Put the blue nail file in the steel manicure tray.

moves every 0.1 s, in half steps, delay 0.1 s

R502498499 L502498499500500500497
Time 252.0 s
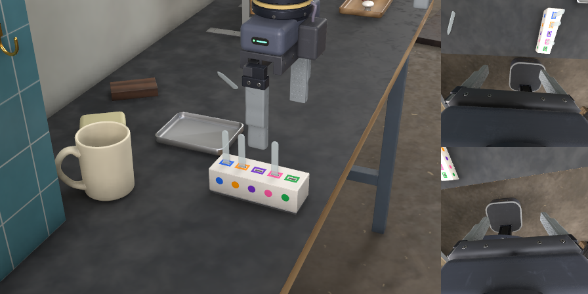C531 R576579485500600500546500589110e651498481 L513591409500600500546500589110e568504360

L499500503503504501500
L497502507507510503489
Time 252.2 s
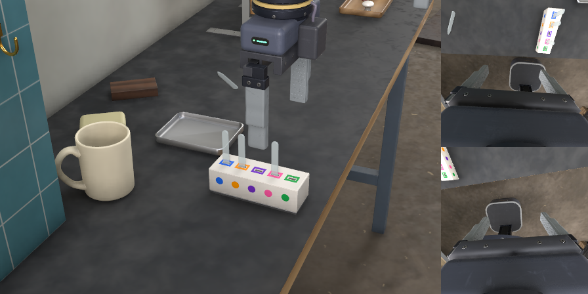C531 R576579485500600500546500589110e652498481 L513590409500600500546500589110e568504360

L491506512512516504500
L486508516515524505487
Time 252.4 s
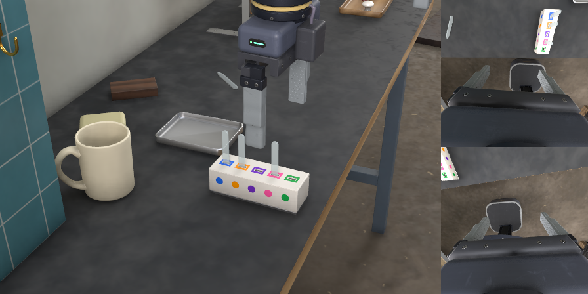C531 R576579485500600500546500589110e651498481 L513591410499600503550498586099e567504359

L484512519518530506500
L484512524520532506493
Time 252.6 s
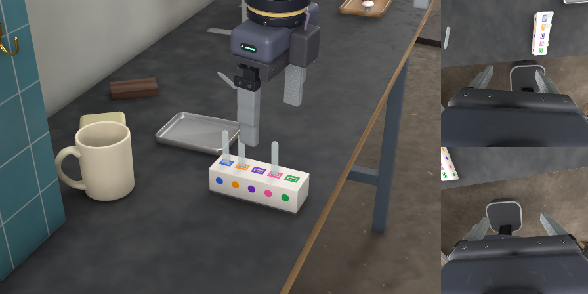C531 R576579485500600500546500589110e651498481 L511592412498600509558494581092e567504358

L484512524521532508500
L483510522521532508492
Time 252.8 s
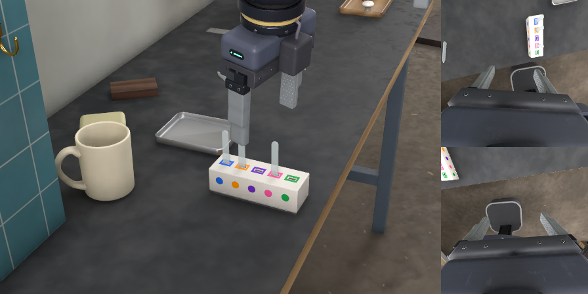C531 R576579485500600500546500589110e651498481 L509594415497599517567490573085e565505357

L483510522520532506500
L484510524520532506492
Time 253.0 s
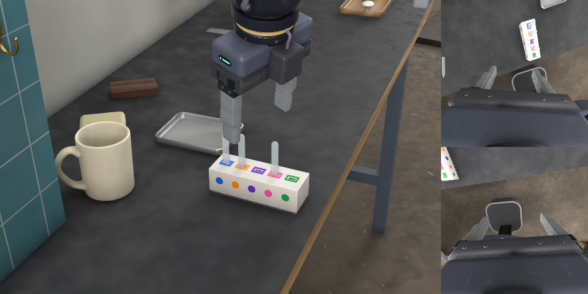C531 R576579485500600500546500589110e651498481 L507595417497597524576487564077e564506355

L484512524520532506500
L484510524523534507492
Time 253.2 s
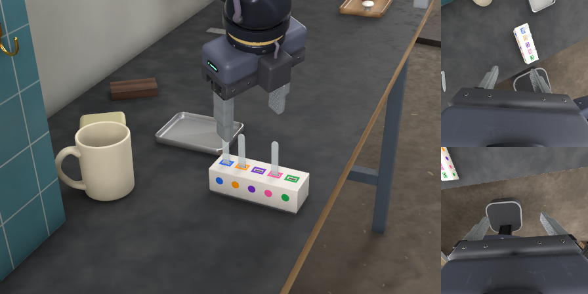C531 R576579485500600500546500589110e651498481 L505596420498595531583484553069e561508354

L486510523523532507500
L486510523521532508493
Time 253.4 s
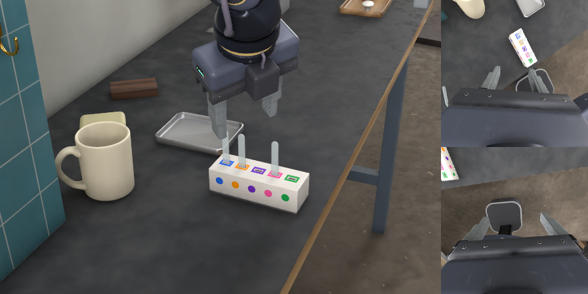C531 R576579485500600500546500589110e651498481 L503598423501591541590482539061e557512351

L486510523520532506500
L485508521520532506492
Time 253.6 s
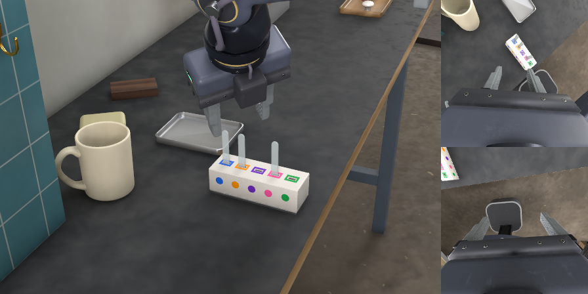C531 R576579485500600500546500589110e652498481 L501599425504588547595482527054e553516350

L485510521521534508500
L488510522521532508492
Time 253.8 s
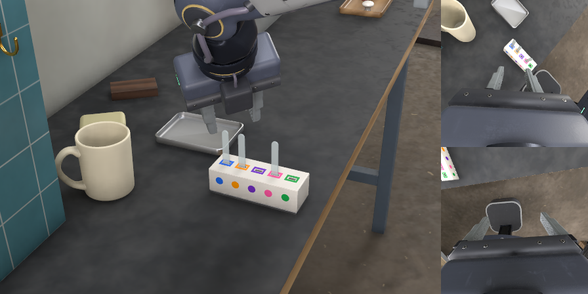C531 R576579485500600500546500589110e652498481 L500600427507586551597482517046e551518349

L488510522520532506500
L488508522520532506492
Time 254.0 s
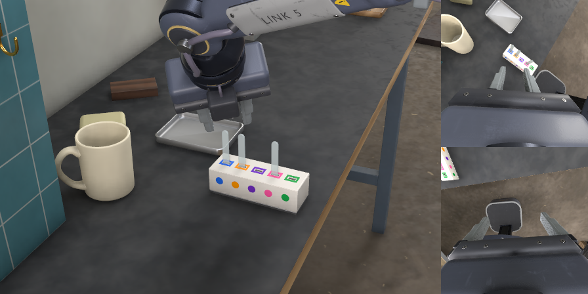C531 R576579484500600500546500589110e652498481 L498601429511582557599484504038e547522348

L488510522520532506500
L489510521523532507493
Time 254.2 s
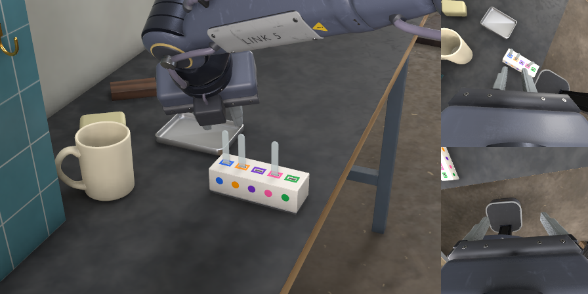C531 R576579485500600500546500589110e652498481 L497602432516578561599487491030e544527347

L489510521523532507500
L490512522520532506493
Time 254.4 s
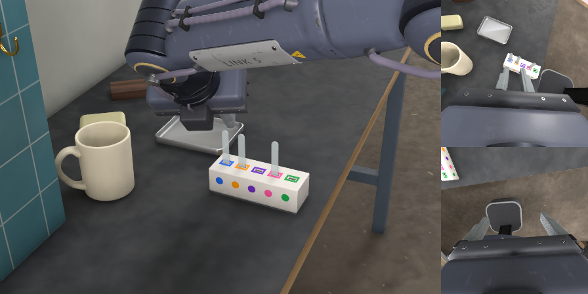C531 R576579485500600500546500589110e652498481 L496603434522573565597490478023e540533347

L492522526519530507500
L497534533518528506500
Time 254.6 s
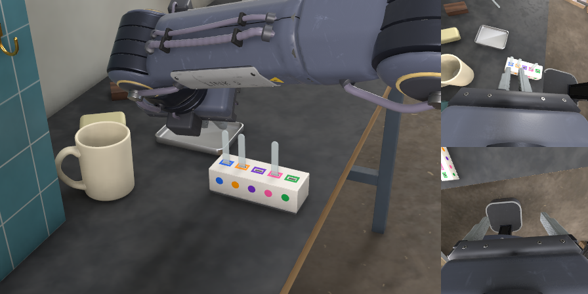C531 R576579484500600500546500589110e652498481 L494606437529568567593496464016e534543349

L503538531514522503500
L506534525507510503500
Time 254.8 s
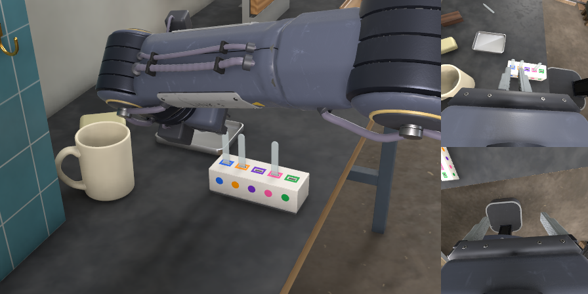C531 R576579485500600500546500589110e652498481 L494610440534565568590499456016e531549352

L507524515
L506510506
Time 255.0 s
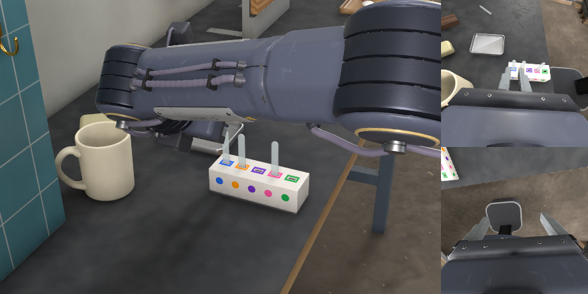C531 R576579485500600500546500589110e652498481 L494612442534564568589500455016e531550353

L504502500500500500500
L502498499
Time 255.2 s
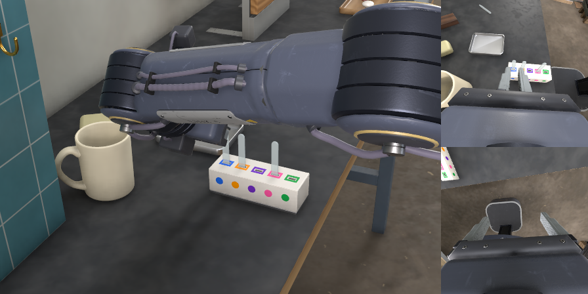C531 R576579484500600500546500589110e652498481 L495613442534564568589500455016e531551353

hold
L504504507
L508514516
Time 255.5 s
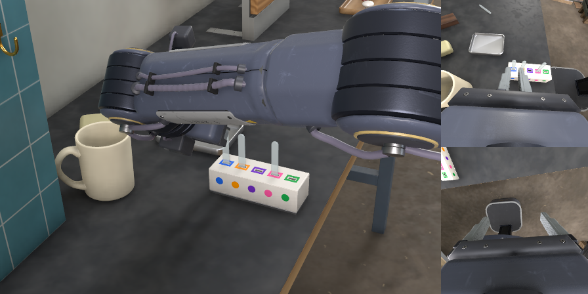C531 R576579484500600500546500589110e652498481 L495613442535564568589500455016e531551353

L511518521
L511518521
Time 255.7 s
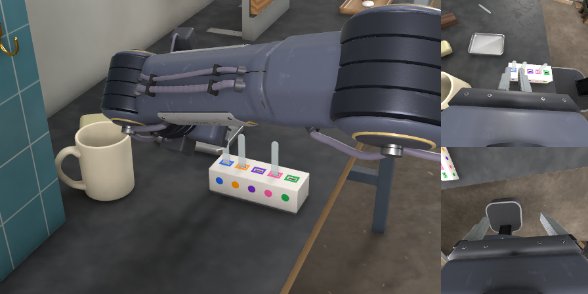C531 R576579484500600500546500589110e652498481 L495615444535564568589500455016e530552354

L512518519
L510516517
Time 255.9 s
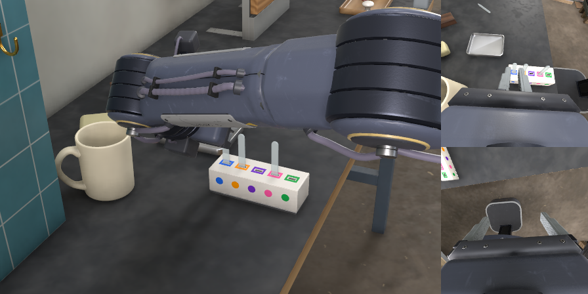C531 R576579485500600500546500589110e652498481 L496617447535564568589500455016e530554356

L511512514
L510512513
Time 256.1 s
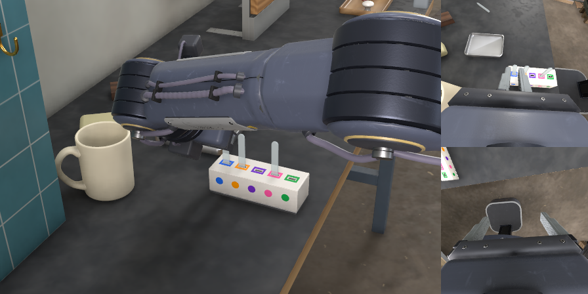C531 R576579485500600500546500589110e652498481 L497619448535564568589500455016e530554356

L508508509
hold
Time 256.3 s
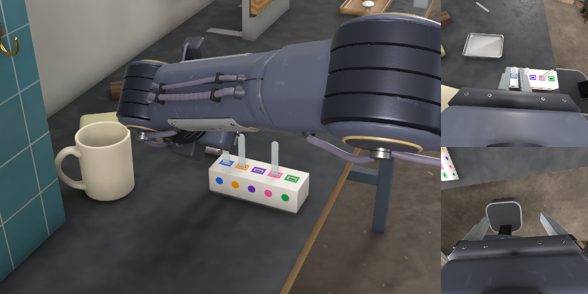C531 R576579485500600500546500589110e652498481 L498620449534564568589500455016e529555357

hold
L502498499500500500492
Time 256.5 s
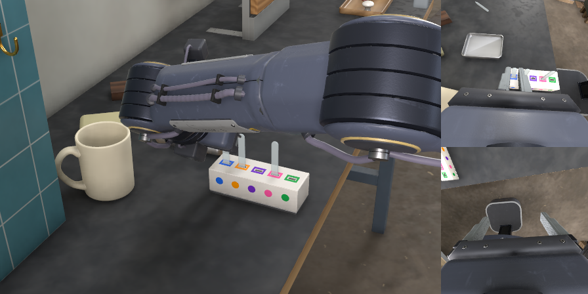C531 R576579485500600500546500589110e652498481 L498621450535564568589500455016e529555357

hold
hold
hold
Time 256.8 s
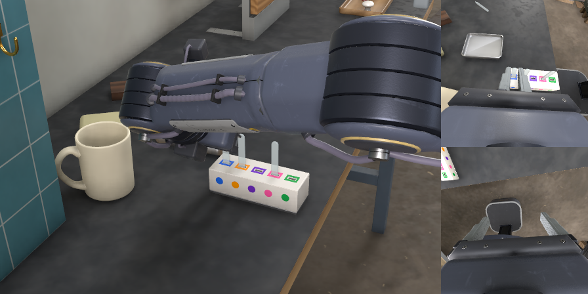C531 R576579485500600500546500589110e652498481 L498621450535564568589500455010e529555357

L503498501500500500497
hold
L502498499500500500497
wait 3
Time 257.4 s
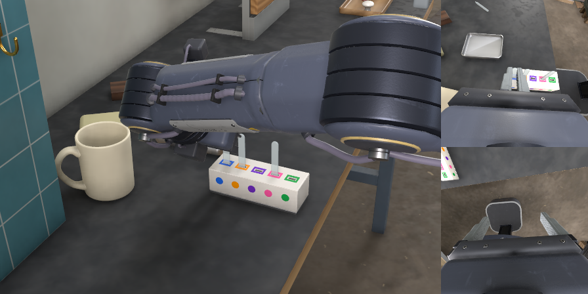C531 R576579485500600500546500589110e652498481 L498621450535564568589500455009e529555357

hold
L503498501
hold
L504498500
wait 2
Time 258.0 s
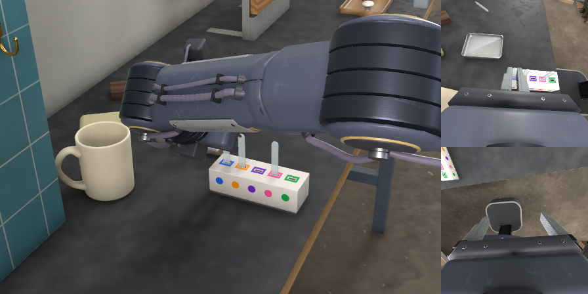C531 R576579485500600500546500589110e652498481 L498621450535564568589500455009e529555357

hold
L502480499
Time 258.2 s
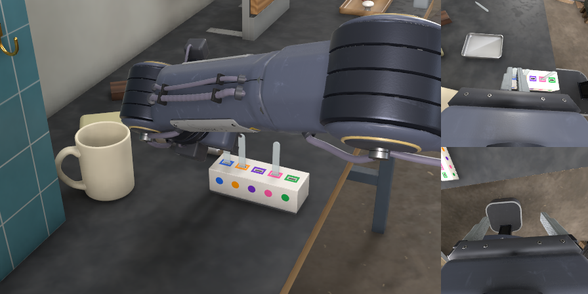C531 R576579485500600500546500589110e652498481 L498621450534564568589500455009e529555357

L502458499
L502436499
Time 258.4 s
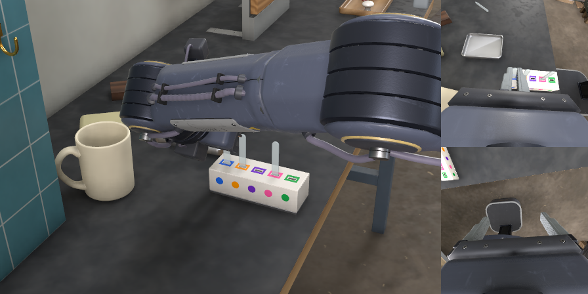C531 R576579485500600500546500589110e652498481 L498620450535564568589500455009e529554357

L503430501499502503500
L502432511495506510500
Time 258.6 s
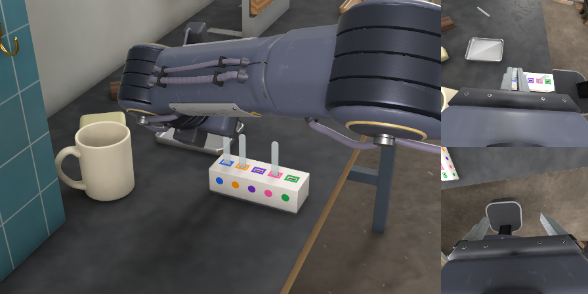C531 R576579484500600500546500589110e652498481 L498613450535564568589500455010e531551357

L503448520488512519500
L502468529482518525500
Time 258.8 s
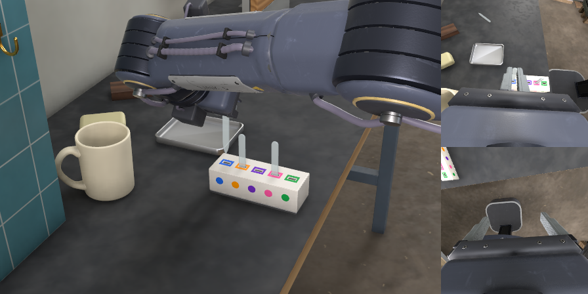C531 R576579484500600500546500589110e652498481 L498606451534566567588502453009e532546358

L501484537480518529500
L501498539480518529500
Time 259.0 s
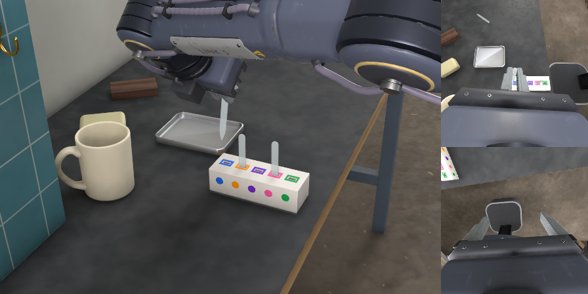C531 R576579484500600500546500589110e652498481 L498603453532573561585506448009e533543363

L500502538482518528500
L501508537482518528500
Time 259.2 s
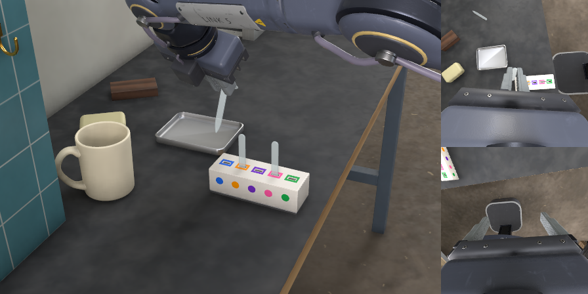C531 R576579485500600500546500589110e652498481 L498602458527580553580511442009e535541370

L501510539481520530500
L500514538481518530500
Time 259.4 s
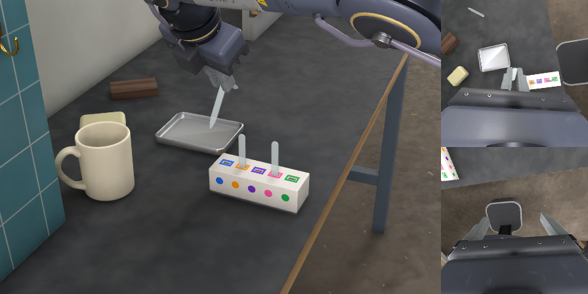C531 R576579485500600500546500589110e652498481 L498603462523586546575514435009e536540377

L500516538481518530500
L499518536480518529500
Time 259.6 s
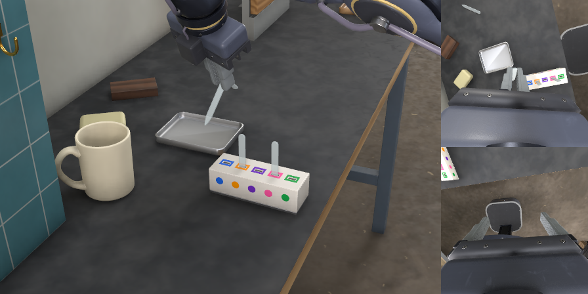C531 R576579485500600500546500589110e652498481 L498605467514592536567518428009e539540387

L498518534480518529500
L498520534481518530500
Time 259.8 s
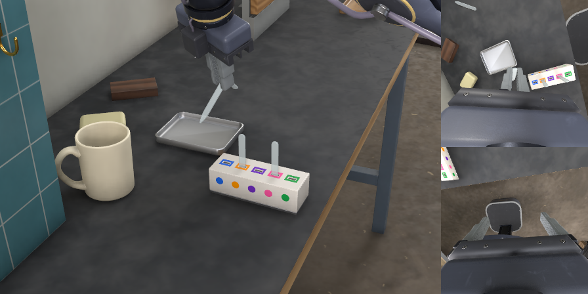C531 R576579485500600500546500589110e652498481 L497607470509595531562519424009e540540390

L497520533481518530500
L497522533481518530500
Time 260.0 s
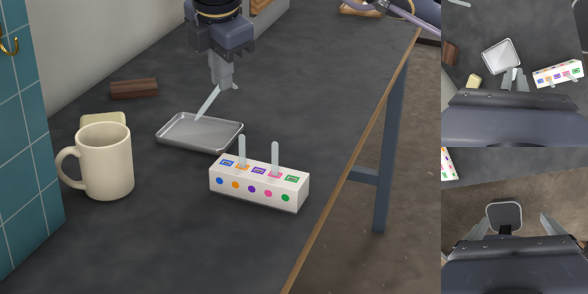C531 R576579485500600500546500589110e652498481 L497609473501597524555519419009e543541397

L498524532480518529500
L497526530482520528500
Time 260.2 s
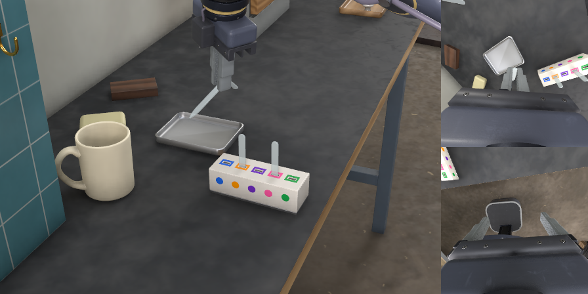C531 R576579485500600500546500589110e652498481 L496611477492598517547519414009e545543403

L496526528483520529500
L496528528481518530500
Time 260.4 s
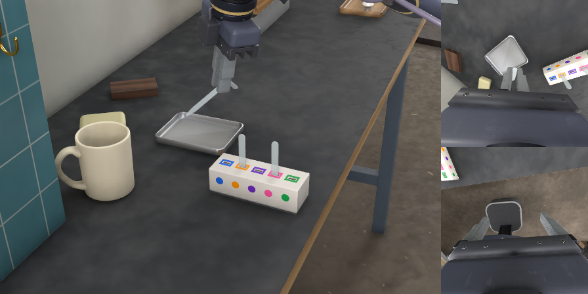C531 R576579485500600500546500589110e652498481 L496614480483598511539517409009e548545409

L497528525481518530500
L496532524481518530500
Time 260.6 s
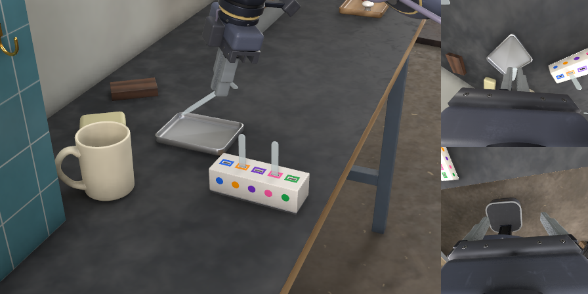C531 R576579485500600500546500589110e652498481 L495617483473596506531514406009e551547414

L496532521483518529500
L496532517483516527500
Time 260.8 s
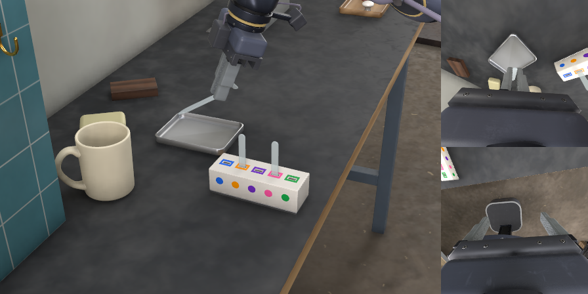C531 R576579485500600500546500589110e652498481 L495621487461592500521509403009e556552420

L496530512484516524500
L498524508486512520500
